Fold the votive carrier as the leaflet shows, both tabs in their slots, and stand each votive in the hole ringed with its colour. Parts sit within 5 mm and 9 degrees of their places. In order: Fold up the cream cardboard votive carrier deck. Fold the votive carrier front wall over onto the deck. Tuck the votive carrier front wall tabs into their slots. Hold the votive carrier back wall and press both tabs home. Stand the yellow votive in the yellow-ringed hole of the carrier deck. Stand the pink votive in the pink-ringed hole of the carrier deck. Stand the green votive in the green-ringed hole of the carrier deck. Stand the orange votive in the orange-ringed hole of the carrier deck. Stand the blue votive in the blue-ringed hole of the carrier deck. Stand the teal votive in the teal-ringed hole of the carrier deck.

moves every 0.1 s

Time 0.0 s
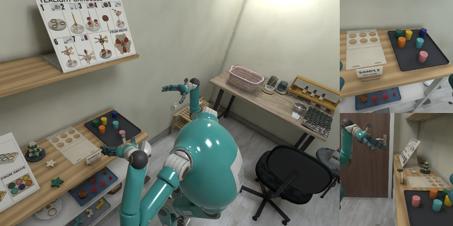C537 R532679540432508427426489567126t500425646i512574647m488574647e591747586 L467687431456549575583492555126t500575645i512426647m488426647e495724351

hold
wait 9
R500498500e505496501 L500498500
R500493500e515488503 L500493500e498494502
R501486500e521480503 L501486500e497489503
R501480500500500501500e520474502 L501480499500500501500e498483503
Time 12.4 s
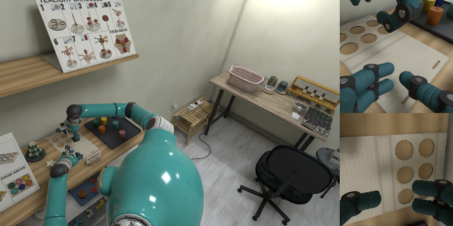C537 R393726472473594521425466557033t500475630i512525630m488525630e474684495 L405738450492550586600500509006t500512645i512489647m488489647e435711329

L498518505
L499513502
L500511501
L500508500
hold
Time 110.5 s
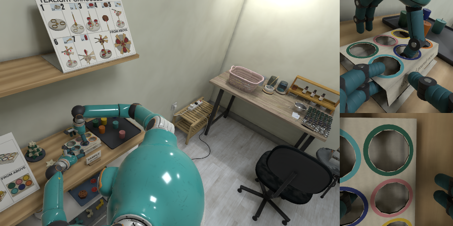C537 R401742480488599509422485561094t500444646i512555647m488555647e480686497 L406739456507539592598481500028t500523645i512478647m488478646e433706336

hold
hold
Rt500497500
L498501501
L498501502
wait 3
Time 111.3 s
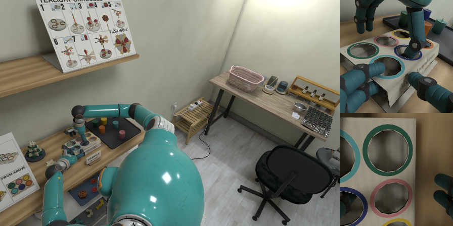C537 R401742480488599510422484561094t500444646i512555647m488555647e480686497 L406739456507539592598481500028t500523645i512478647m488478646e433706336

R503515499t500501500i500499500m500499500
R504515498503502503500t500507500i500496500m500495500 L499502501
R504515498t500514500i500490500m500490500 L499503501
R503514498t500515500i500488500m500488500 L499504501
R502514499t500521500i500484500m500485500 L499505501
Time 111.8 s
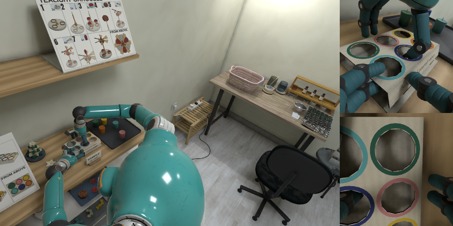C537 R402742479488599510423484562076t500452644i512545647m488545647e481687497 L406740456507539592598481500028t500523645i512478647m488478646e434706336

R501513499i500487499m500488499 L499505501
R500513500t500519500i500489499m500489499 L499504500
R501513501t500516499i500491499m500491499 L498504501
R501513501t500508501i500496500m500495500 L498504501
R501513501t500505501i500497500
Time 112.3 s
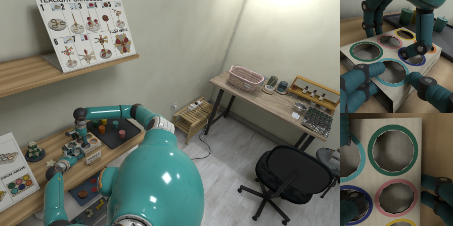C537 R403743478486598511424483562053t500466644i512536646m488536646e482687497 L406741456507539592598481500028t500523645i512478647m488478646e434707337

Rt500502501i500498500m500498500
Rt500501501i500498500m500498500
Rt500500501i500499500m500499500 L499502501
R501513502t500499500i500501500m500501500
Rt500497500i500502500m500502500 L499502501
Rt500495501i500503500m500503500
Rt500494501i500504500m500504500 Lt500499500
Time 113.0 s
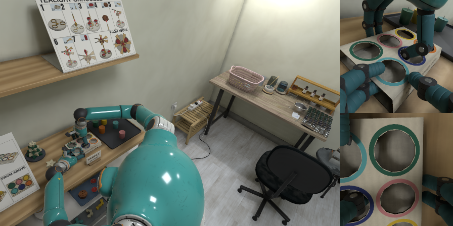C537 R403743478486598511424482562055t500466642i512538647m488538647e482687497 L406741456507539592598481500028t500523645i512478647m488478646e434707337

Rt500490503i500505500m500505500
Rt500488503i500503500m500503500
Rt500487504
Rt500486504
R502513500501500500500t500485504 Lt500501500
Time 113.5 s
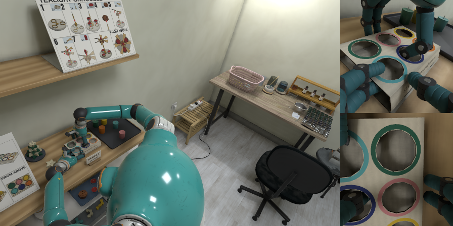C537 R403742478485598511424482562062t500463644i512542647m488542647e482687497 L406741456507539592598481500027t500523645i512478647m488478646e434707337

Rt500484503
Rt500483502
Rt500482501
Rt500481501
R504515499t500480501
Rt500479501
Rt500479500
Rt500478500
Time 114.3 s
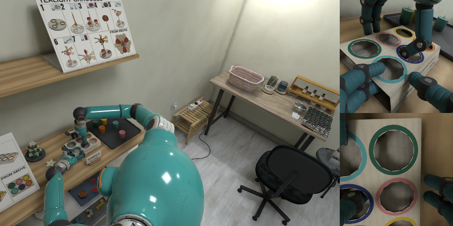C537 R402742479486598511424482562064t500461645i512542647m488542647e482687497 L406741456507539592598481500028t500523645i512478647m488478646e434707337

Rt500477499
Rt500477499
Rt500477499
Rt500477499
hold
hold
L500501500
hold
Li500499500
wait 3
Rt500477499
hold
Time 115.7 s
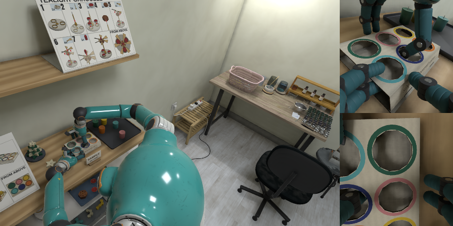C537 R402742479485598511424482562066t500459645i512542647m488542647e482687497 L406741456507539592598481500028t500523645i512478647m488478646e434707337

hold
hold
Rt500481500
Rt500484500
Rt500486501
Rt500487501
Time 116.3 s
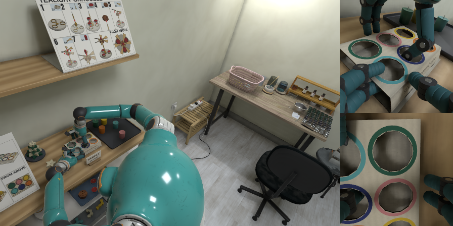C537 R402742478486599510424483562072t500453645i512542647m488542647e481687497 L406741456507539592598481500028t500524645i512478647m488478646e434707337

Rt500489501
Rt500490501 L500501501
Rt500490501
Rt500491501
Rt500492501
Rt500493501
Rt500493501 Li500501500
Rt500494501
Rt500494501
R503514501t500495501
R503511501t500495501
R503509501t500496501
R503508501
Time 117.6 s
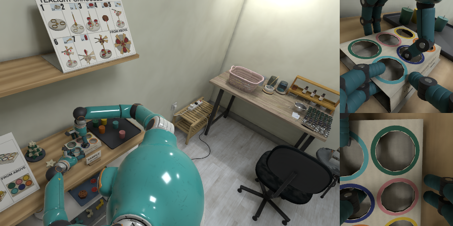C537 R403742478487599510424483562069t500455646i512542647m488542647e482687497 L406741456507539592598481500028t500524645i512479646m488478646e434707337

R502507501t500496501
R502507501t500496501
Rt500497500
hold
Rt500498500
Lt500499500
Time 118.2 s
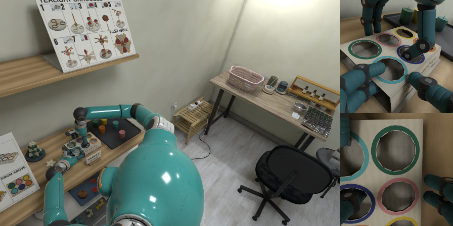C537 R403742478486598511424482562069t500455646i512542647m488542647e482687497 L406741456507539592598481500028t500524645i512479646m488478646e434707337

R502506501 L499502501
Rt500499500
R502507501 L498501501
L497501501
R502506501 L497502501
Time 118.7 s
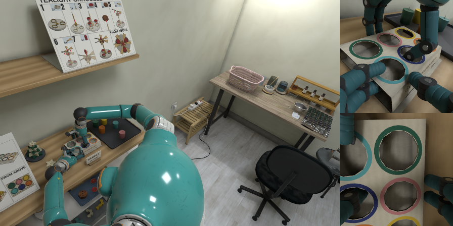C537 R403742478486598511424482562069t500456645i512542647m488542647e482687497 L405741456508539592598481500028t500524646i512479646m488478646e434706338

Rt500499501 L498502501
R502507501 L498502501i500499500
hold
Rt500500501
hold
R501506501t500499500
hold
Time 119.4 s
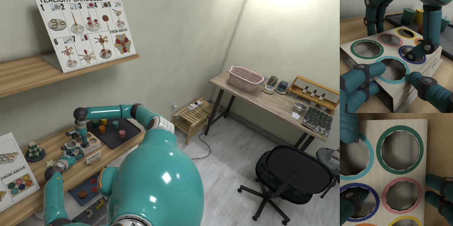C537 R403742478486598511424482562069t500457646i512543647m488543647e482687497 L404742456508539592598481500028t500524646i512479646m488478646e435706338

R501506502t500498500i500501500m500501500 Lt500498500
Rt500498500 L499501501i500498501
R501506502501500500500t500496500i500503500m500502500
R500506503i500502500m500502500 Lt500497499
Rt500496501 L499501501
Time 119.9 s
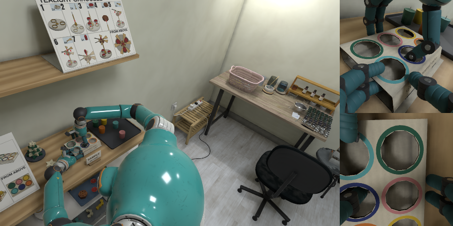C537 R403742478486598511424482562073t500455645i512544647m488544647e482687497 L404742457508539592598481500028t500523646i512478647m488478646e434706338

R501505502501500500500
Rt500497501 L499501502
L498501502
hold
Li500500499
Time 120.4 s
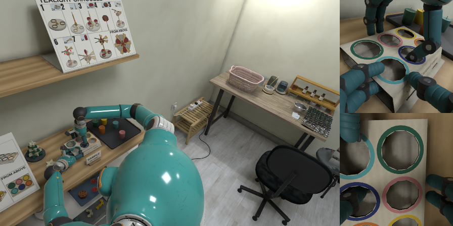C537 R403742478486598511424483563074t500454646i512545647m488545647e481687497 L404742457508539592598481500028t500523645i512477647m488478646e435706339

hold
Lt500499499
Li500501500
hold
Rt500498500 L500502501t500499500
Lt500504500i500496500m500496500
L502501500t500505500
Rt500500501i500499500m500499500 L503501500
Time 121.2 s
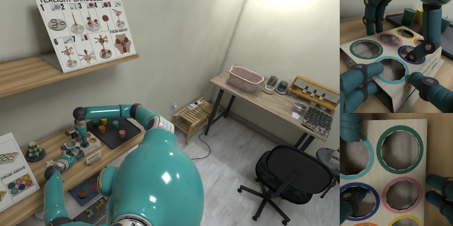C537 R403742478486598511424483563074t500454645i512545647m488545647e481687497 L404742457507539592598481500034t500526645i512476646m488475646e435706339

R502506501t500504500i500496500m500496500 L503501499i500497500
R503506500t500509500i500493500m500493500 L503501499t500501501i500497501
R503506500502500501500t500514498i500489499m500489499 L502501499t500500501
R502505501t500516498i500488499m500488499 L503501498
R502505500t500512499i500490499m500490499 L503501498
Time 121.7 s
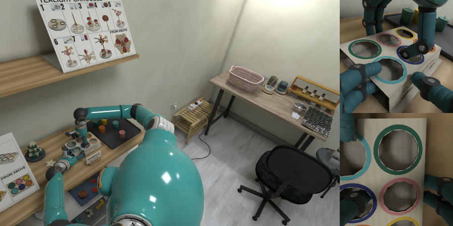C537 R403743478486598512424482562053t500467644i512537646m488537646e482687497 L406741456507539592598481500036t500528646i512474647m488474646e434707337

R503504498501500501500t500508499i500491499m500491499 L502502498
R503503498501500501500t500500501i500495500m500496500 L502502498
R503503499t500494501i500499500m500500501 L502502499
R502503499t500491502i500502501m500502501
R501503499501500500500t500490502i500502500m500502500
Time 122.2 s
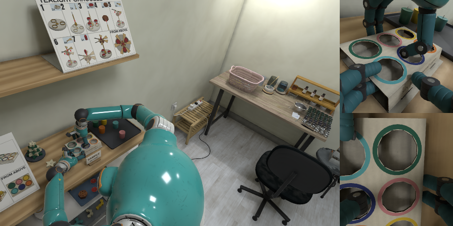C537 R404742478484598513424480562053t500468644i512538647m488538647e483687498 L406741456507539592598481500036t500527646i512474647m488474646e434707336

Rt500489502i500502500m500502500
Rt500488502i500501500 Li500499500
Rt500487502
Rt500486501 L501501500
R502504499t500486501 L501500500
R502504500t500486501 L500499500
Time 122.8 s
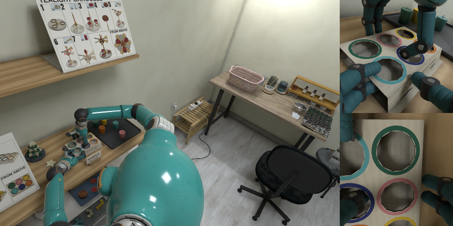C537 R404742478484598513424480562061t500462645i512539647m488539647e483687498 L407741456507539592598481500036t500527646i512473647m488474646e434707336

R500504501 L498499502
R498505503 L496499504
R496505505 L495500505i500501500
R495505506t500494500 L494500506
R494506507t500498500 L493500507
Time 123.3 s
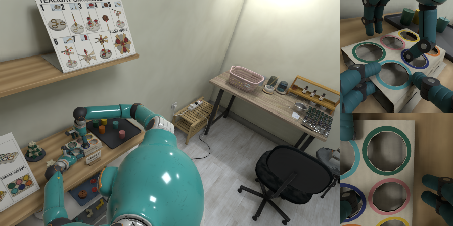C537 R402742479485598512424481562071t500451646i512539647m488539647e481687497 L405741457508539592598481500037t500528646i512473647m488474646e434706339

R493506508t500502500 L492500508
R493505508t500507501 L493501507
R493505508t500510501 L494501505
R495505506t500512501 L495501504
R497505504t500505501i500501500
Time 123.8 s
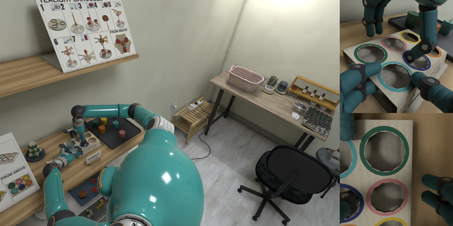C537 R399742482486598512424481562071t500451646i512539647m488539647e479687496 L401741460508539592598481500036t500528646i512474647m488474646e435703345

R499505503500500500500t500507500i500498500m500498500 L499501502
R500505501499500499500t500506500
R501504500499501498500t500504500i500500499m500500499
R501503500499501498500t500498500i500506500m500507500
R501502499498501498500t500495500i500510500m500510500
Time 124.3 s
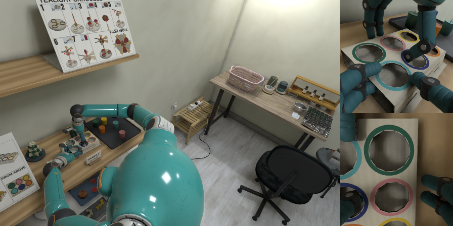C537 R399742482489599509424486563065t500457646i512539646m488539646e478687496 L401741461507539592598481500036t500528646i512474647m488474646e435703345

R502502499498501498500t500496500i500507500m500507500 Lt500499499
R502501499498501498500t500492500i500507500m500506500
Rt500493500i500504500
R500500500500500499500t500495500
Rt500499500
